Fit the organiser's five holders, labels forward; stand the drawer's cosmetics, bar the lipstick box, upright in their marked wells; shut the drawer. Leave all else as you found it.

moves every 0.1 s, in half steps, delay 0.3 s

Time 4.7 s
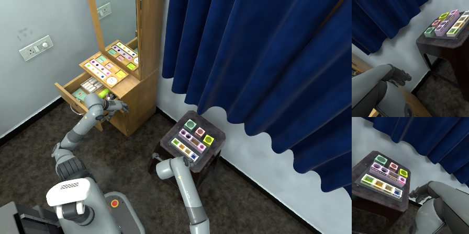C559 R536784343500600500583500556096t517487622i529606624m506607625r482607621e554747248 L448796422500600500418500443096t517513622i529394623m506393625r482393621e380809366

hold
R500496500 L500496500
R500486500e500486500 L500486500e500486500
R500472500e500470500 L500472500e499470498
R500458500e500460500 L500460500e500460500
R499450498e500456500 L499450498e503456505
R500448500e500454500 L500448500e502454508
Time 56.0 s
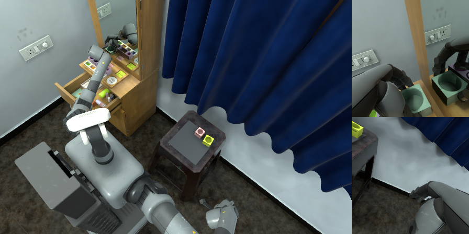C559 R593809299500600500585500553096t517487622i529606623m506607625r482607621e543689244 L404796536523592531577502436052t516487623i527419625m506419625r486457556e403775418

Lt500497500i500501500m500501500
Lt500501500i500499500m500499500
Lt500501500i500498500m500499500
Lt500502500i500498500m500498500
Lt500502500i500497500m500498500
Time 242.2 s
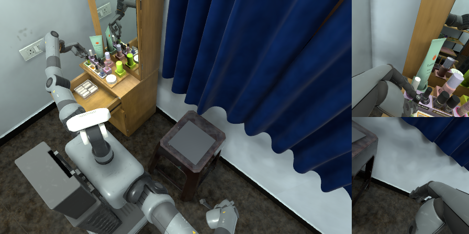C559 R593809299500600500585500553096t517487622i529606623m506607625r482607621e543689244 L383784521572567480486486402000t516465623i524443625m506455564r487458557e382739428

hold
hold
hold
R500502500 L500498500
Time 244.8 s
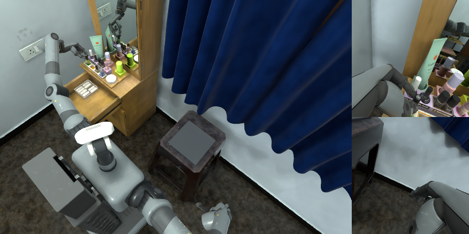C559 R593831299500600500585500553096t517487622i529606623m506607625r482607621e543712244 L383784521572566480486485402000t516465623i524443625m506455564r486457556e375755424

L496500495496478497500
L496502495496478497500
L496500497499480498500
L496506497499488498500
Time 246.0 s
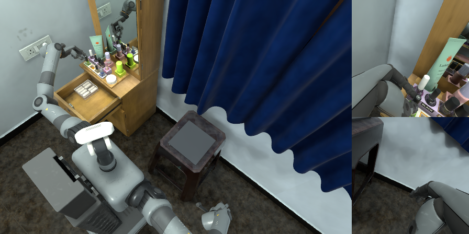C559 R593831299500600500585500553096t517487622i529606623m506607625r482607621e544712244 L382787521577564496510482402000t516465623i524443625m506455564r486457556e363761410

L500510500
L500508500
hold
hold
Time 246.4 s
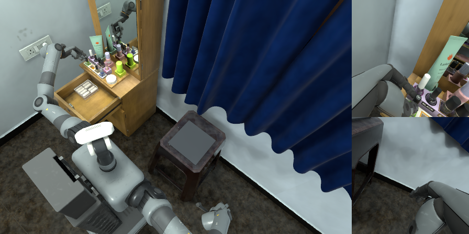C559 R593831299500600500585500553096t517487622i529606623m506607625r482607621e544712244 L382788521577564496510482402000t516466623i524443625m506455564r486457556e363761410

L500500500
hold
Lt502494499i499507498
Lt501498499i500502499
Lt500501500i500499500
Lt500501500
Lt500502500i500498500
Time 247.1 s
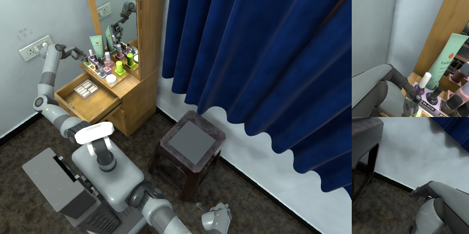C559 R593831299500600500585500553096t517487622i529606623m506607625r482607621e544712244 L382789521577564496510482402000t516466624i524443625m506455564r486457556e363762410

Lt500502500i500498500
Lt501506500i501493500m500500502r500501502
Lt501506500i501493500m500501505r500501505
Lm500502507r500501505
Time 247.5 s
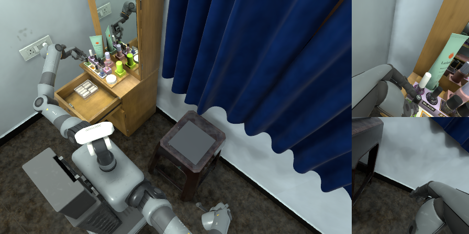C559 R593831299500600500585500553096t517487622i529606623m506607625r482607621e544712244 L382789521577564496510482402003t516468624i525441625m506455564r486457556e363762410

Lt500501500m500501507r500501505
L497498499m500500506r500501505
L490484498r500501504e497488499
L485470496503502501500m500499503r500501503e496480500
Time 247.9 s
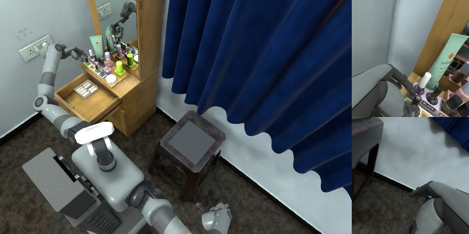C559 R593831299500600500585500553096t517487622i529606623m506607625r482607621e544712244 L382789521577564496510482402011t517473624i525435625m506456568r487458560e363762410

L486464494511508504500
L492464488521516506500m500500501
L498460483525520506500r500500501
L501454479528522506500
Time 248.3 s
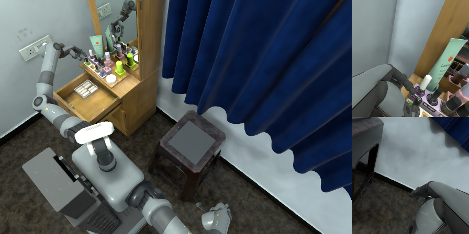C559 R593831299500600500585500553096t517487622i529606623m506607625r482607621e544712244 L380786520576564496510483402012t517473624i525434625m506456574r487459565e363759410

L507450474530524507500
L511452472530524507500
L513456471528524506500
L515458471528524506500
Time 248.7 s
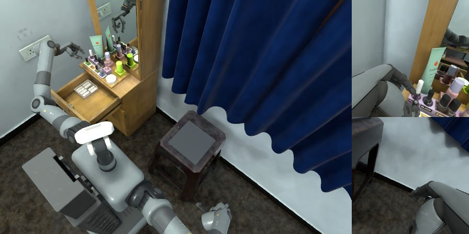C559 R593831299500600500585500553096t517487622i529606623m506607625r482607621e544712244 L379776517572569498494504400012t517473624i525434625m506456575r487460567e361761407

L516462470529524506500
L516468470529524506500
L518474469528524506500e497512488
L520478468528524506500
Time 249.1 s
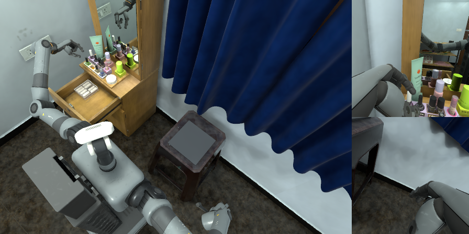C559 R593831299500600500585500553096t517487622i529606623m506607625r482607621e544712244 L382767511568573501478522405012t517473624i525434625m506456575r487460567e360763404

L520482468528524506500
L521488470529524506500
L521494470529524506500
L523500469528524506500
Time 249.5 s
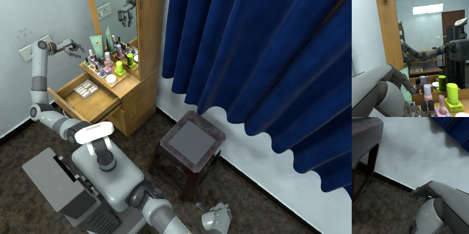C559 R593831299500600500585500553096t517487622i529606623m506607625r482607621e544712244 L386761504565576506458542420012t517473624i525434625m506456575r487460567e359768401

L525506470528524506500
L523510471529524508500
L523516471529524508500
L526522472529524506500e505526488
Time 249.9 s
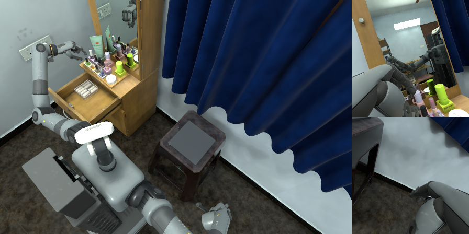C559 R593831299500600500585500553096t517487622i529606623m506607625r482607621e544712244 L391760497562577511442555440012t517473624i525434625m506456575r487460567e361774400

L526528472529524506500
L524532472528524506500
L527538473528524506500
L528544475528522506500
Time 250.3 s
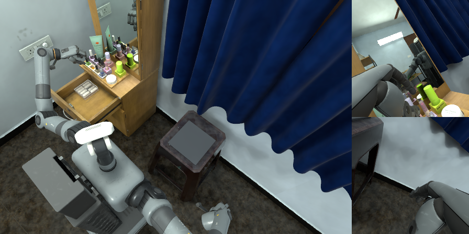C559 R593831299500600500585500553096t517487622i529606623m506607625r482607621e543712244 L397764491561577518430563465012t517473624i525434625m506456575r487460567e362780397

L528550475528524506500
L528554475529524508500
L529560477529524508500
L529564477528524506500
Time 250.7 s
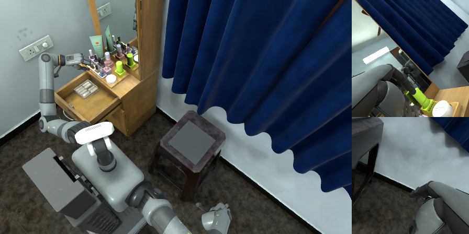C559 R593831299500600500585500553096t517487622i529606623m506607625r482607621e543712244 L403773486560576524423563491012t517473624i525434625m506456575r487460567e366787395

L530570479528524506500e516526483
L531576481528524506500
L531582481529524508500
L531586482530522507500
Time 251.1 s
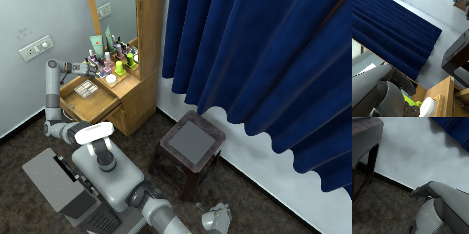C559 R593831299500600500585500553096t517487622i529606623m506607625r482607621e543712244 L408784481561574529421559516012t517473624i525434625m506456575r487460567e369792393

L532590484529522506500
L531590487526522507500
L529580490519516506500
L523566493511508504500
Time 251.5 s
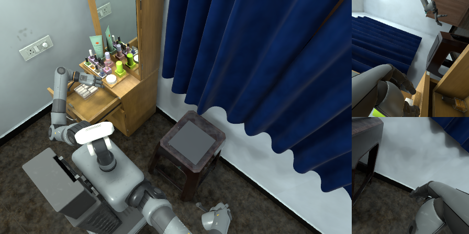C559 R593831299500600500585500553096t517487622i529606623m506607625r482607621e544712244 L416805477563569535424547545012t517473624i525434625m506456575r487460567e375800389

L516550497505504502500
L511538499
L509530500
L509530500e501502497
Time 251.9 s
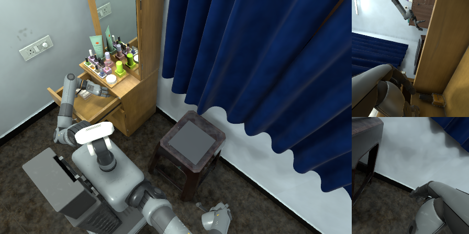C559 R593831299500600500585500553096t517487622i529606623m506607625r482607621e544712244 L422821474564567537428538558012t517473624i525434625m506456575r487460567e379804387

L507530501
L507528501
L505516502
hold
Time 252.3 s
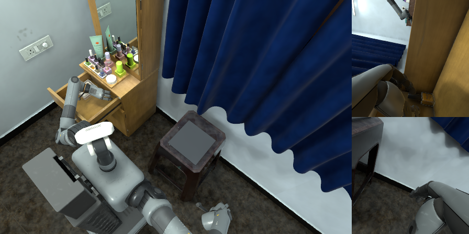C559 R593831299500600500585500553096t517487622i529606623m506607625r482607621e544712244 L424827474564567537428537558012t517473624i525434625m506456575r487460567e380804387

hold
hold
hold
L506512499499498498500t500501500
L511526499501498497500
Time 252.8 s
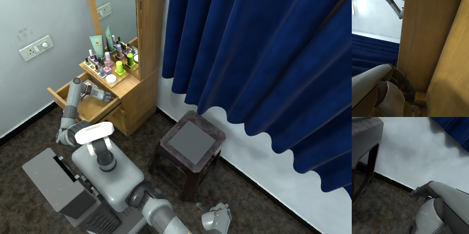C559 R593831299500600500585500553096t517487622i529606623m506607625r482607621e544712244 L425831475564567537428537558012t517473624i525434625m506456575r487460567e381805387

L512526501501498497500
L511518504
L510510506
L510506511
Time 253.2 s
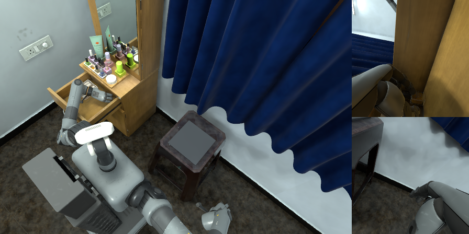C559 R593831299500600500585500553096t517487622i529606623m506607625r482607621e544712244 L427835475565566538428538558012t516474624i525434625m506456575r487460567e382806387

L512504514
R500500500 L510504515
L504504513
L497504513
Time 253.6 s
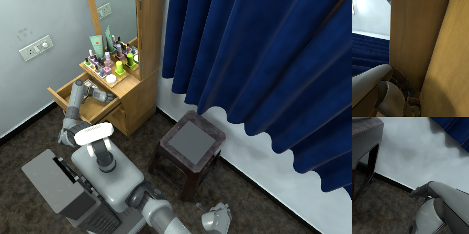C559 R593831299500600501585500553096t517487622i529606623m506607625r482607621e544712244 L428836476565566538427538557013t516474624i525434625m506456575r487460567e383806388

L489506514
R498496505 L486506516i500500499
R499498503 L499504503
hold
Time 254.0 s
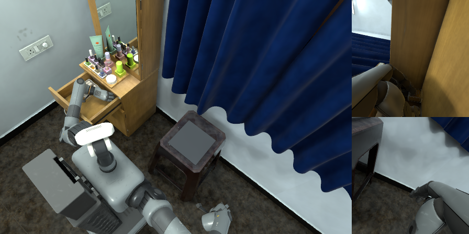C559 R593832298500600501585500553096t517487622i529606623m506607625r482607621e543712244 L428836478565566538428538558013t516474624i525433626m506456575r487460567e384806390

hold
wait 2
Li500501500
R499496503
R499490503e500492500 L498506501i500501500e503494501
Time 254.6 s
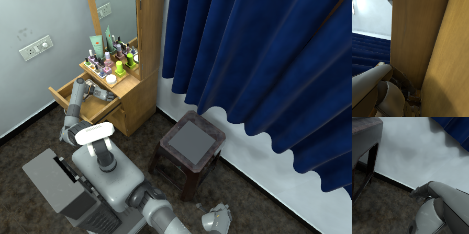C559 R593832298500600501585500553096t517487622i529606623m506607625r482607621e544712243 L428836479565566538428538558013t517474624i525433625m506456575r487460567e384806391

R498482501e500484500 Le504486503
R498476501e500476500 Le506478504
R500472500e500472500 L501500502e507472505
R502468499e500468500 Li500499500e508468507
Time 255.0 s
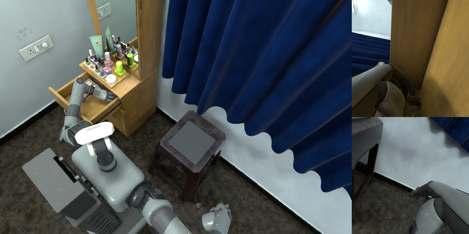C559 R593830299500600500585500553096t517487622i529606623m506607625r482607621e543711244 L428836479565566538428538557013t517474624i525434625m506456575r487460567e384805391

R500464500e500464500 Le508464507
R500462500e500462500 Le509462509
R500460500e500460500 Le512462510
R500462500e501462502 Le512462510
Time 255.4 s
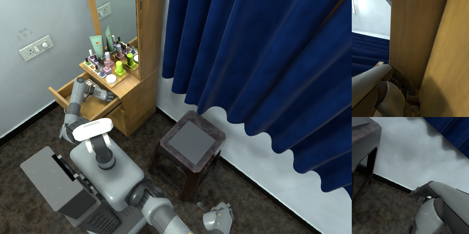C559 R593824299500600500585500553096t517487622i529606623m506607625r482607621e543705244 L428837479565566538428538557013t517474624i525434625m506456575r487460567e386800392

R500464500e501464502 Le510464511
R500468500e500468500 L501500502i500500501e508468512
R500472500e500474500 Le507472510
R500478500e500478500 L501498502e506478508
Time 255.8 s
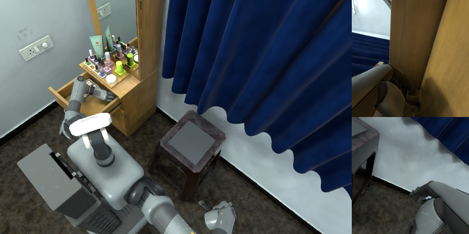C559 R593814299500600500585500553096t517487622i529606623m506607625r482607621e543694244 L428837479565566538428538558013t517474624i525433625m506456575r487460567e388789394

R500486500e500486500 Le505486506
R500494500
Li500499500
L503498501500500500500
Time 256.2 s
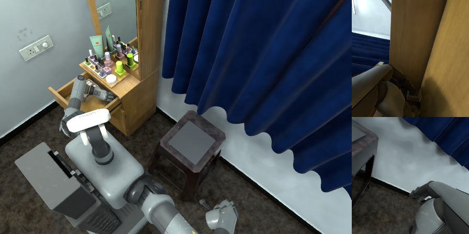C559 R593809299500600500585500553096t517487622i529606623m506607625r482607621e543690244 L428836479565566537428538558013t517474624i525434625m506456575r487460567e390784396

hold
Li500499500
hold
L498498505
L496498511i500498500
L495496513
L492496515
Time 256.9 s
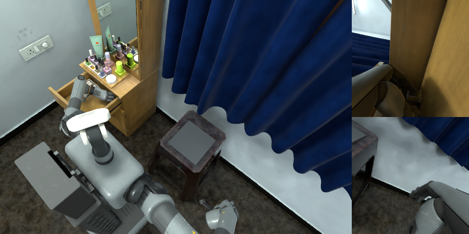C559 R593809299500600500585500553096t517487622i529606623m506607625r482607621e543689244 L428836479565566537428538558012t517474624i525434625m506456575r487460567e390784396

L490496516i500503499
L490498516
L490498516i499504499
L491498513i500501500
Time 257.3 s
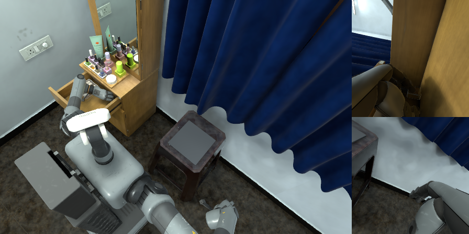C559 R593809298500600500585500553096t517487622i529606623m506607625r482607621e543689244 L426836480565566537428538558015t517474624i526430625m506456575r487460567e390783398

L487498511
L485500510i500499501
L487500511
L490500512
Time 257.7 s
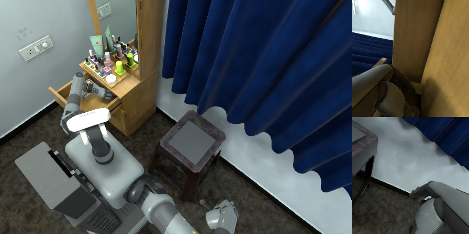C559 R593809298500600500585500553096t517487622i529606623m506607625r482607621e543689243 L424836484565566537428538558012t516474624i525434624m506456575r487460567e390781403

L487500511
L487500509
L488500503
L491500495
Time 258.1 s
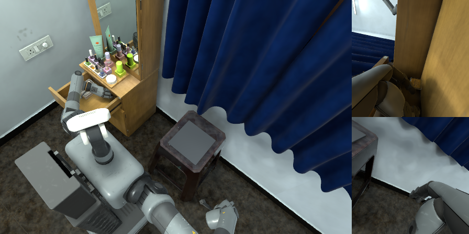C559 R593809298500600500585500553096t517487622i529606623m506607625r482607621e543689243 L421836486565566537428538558013t516474624i525433625m506456575r487460567e390778407

L493500490
L492498488
L488492493
L484484499
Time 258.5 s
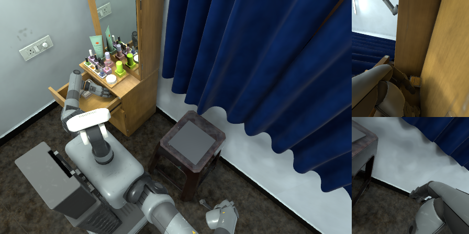C559 R593809299500600500585500553096t517487622i529606623m506607625r482607621e543689243 L418836486565566537428538558013t516474624i525433625m506456575r487460567e390778407

L482480500
L481480498
L479480497502500499500
L476480496504498500500
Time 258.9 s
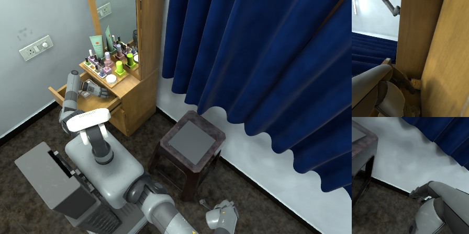C559 R593809299500600500585500553096t517487622i529606623m506607625r482607621e543689243 L416834485565566537428538558013t516474624i525433625m506456575r487460567e388778405

L475476494509496500500
L471472492516496501500
L479474493522492500500
L495482494527490500500
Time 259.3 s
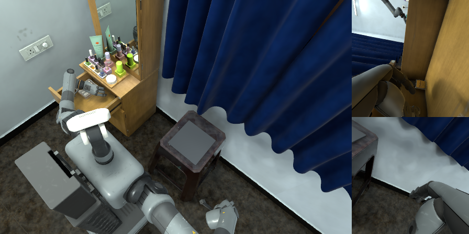C559 R593809299500600500585500553096t517487622i529606623m506607625r482607621e543689243 L411830484565566539427537558013t516474624i525433625m506456575r487460567e385778403

L518492491530490501500
L538496490532490502500
L546500489528490502500
L544500485521492501500
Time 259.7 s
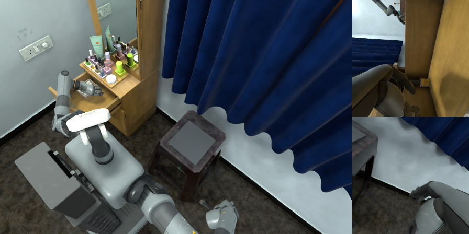C559 R593809299500600500585500553096t517487622i529606623m506607625r482607621e543689244 L407825483562559552424528559013t517474624i525433625m506456575r487460567e382781393

L538502486516494501500
L532502489513496500500
L527502491513496498500e509508473
L522504491511496499500
